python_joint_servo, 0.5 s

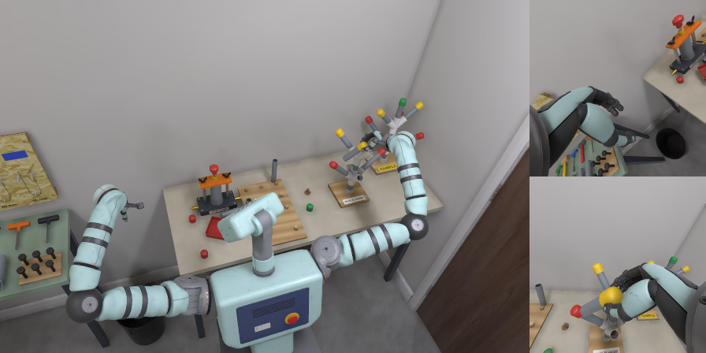R joints 116 123 -75 88 135 -78 54, 470 -539 391, 35 43 -83, 87 -48 12, 23, tips 13 22 104, 21 58 105, 5 57 105. L joints 68 126 -22 113 142 -90 53, 419 382 362, 0 0 -100, -100 0 0, 40, tips 12 -13 105, 20 -66 106, 5 -65 105. Torso joints 148. Base. Camera -509 231 1417, 65 -24 -72, -31 -95 3
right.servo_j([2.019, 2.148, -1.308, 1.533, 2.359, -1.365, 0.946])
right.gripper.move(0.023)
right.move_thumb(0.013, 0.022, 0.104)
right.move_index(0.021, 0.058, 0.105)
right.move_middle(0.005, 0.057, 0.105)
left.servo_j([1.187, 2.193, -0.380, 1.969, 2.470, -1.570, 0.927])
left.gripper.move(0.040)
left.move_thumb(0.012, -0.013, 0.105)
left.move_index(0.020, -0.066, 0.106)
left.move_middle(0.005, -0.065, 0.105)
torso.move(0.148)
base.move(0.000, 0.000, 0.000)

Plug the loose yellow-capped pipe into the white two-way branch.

right.servo_j([1.957, 2.012, -1.315, 0.931, 2.538, -1.545, 0.873])
right.gripper.move(0.009)
right.move_thumb(0.015, 0.040, 0.098)
right.move_index(0.019, 0.048, 0.103)
right.move_middle(0.005, 0.050, 0.103)
left.servo_j([1.186, 2.192, -0.379, 1.968, 2.469, -1.571, 0.927])
left.gripper.move(0.041)
base.move(0.000, 0.000, -0.001)
